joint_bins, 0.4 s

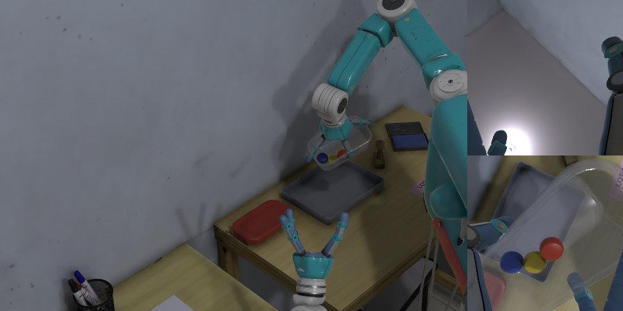R joints 70 101 -94 131 -103 87 118, 251 -507 213, -21 -40 -89, -37 88 -31, 76, tips 0 -46 122, 95 0 109, 0 43 123, -95 0 110. L joints 36 14 -47 79 1 66 9, 393 -29 374, -15 -63 76, 66 -64 -40, 126, tips 0 73 123, 96 0 109, 0 -73 123, -96 0 108. Torso joints 490. Camera 597 1179 1402, -3 -81 -58, -100 7 -5

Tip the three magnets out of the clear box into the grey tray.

102 112 112 108 94 134 145 124 128 128 128 128 128 128 128 128 128 128 128 128 128 128 128 128 128 128 128 255 128 128 128 128 128 128 128 128 128 128 128 128 128
